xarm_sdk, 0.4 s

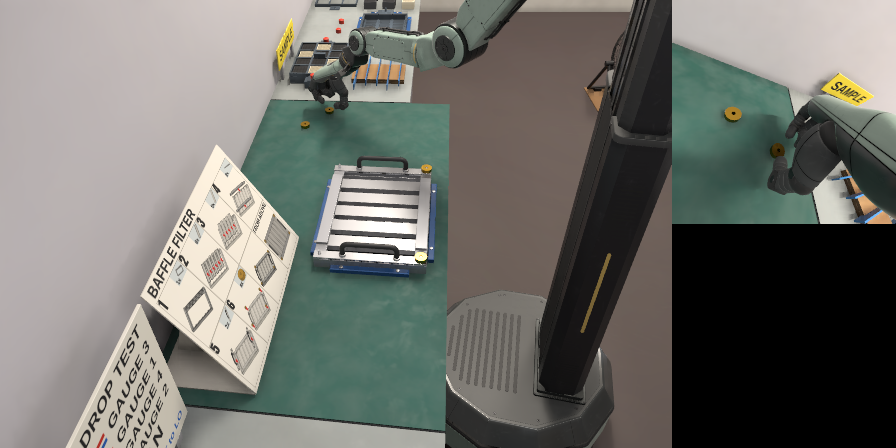R 644 -343 24, 0 0 -100, 92 -39 0, 22, tips 22 27 129, 22 85 130, 8 53 90, -13 48 79. Base. Camera 160 1151 976, 23 -70 -67, -96 -26 -6
arm.set_servo_cartesian([644.0, -342.9, 23.6, -180.0, -0.1, 66.9])
arm.set_gripper_position(164)
arm.move_thumb(22.5, 27.3, 128.9)
arm.move_index(22.5, 84.6, 130.1)
arm.move_middle(8.1, 52.6, 89.8)
arm.move_ring(-13.4, 48.3, 79.3)
base.move(0.0, 0.0, 0.0)

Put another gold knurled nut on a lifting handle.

arm.set_servo_cartesian([645.4, -343.9, 0.8, -180.4, 0.0, 66.9])
arm.set_gripper_position(163)
arm.move_thumb(22.4, 27.5, 128.9)
arm.move_index(22.1, 85.1, 129.9)
arm.move_middle(8.1, 52.6, 89.7)
arm.move_ring(-13.4, 48.3, 79.4)
base.move(0.3, 0.0, 0.0)
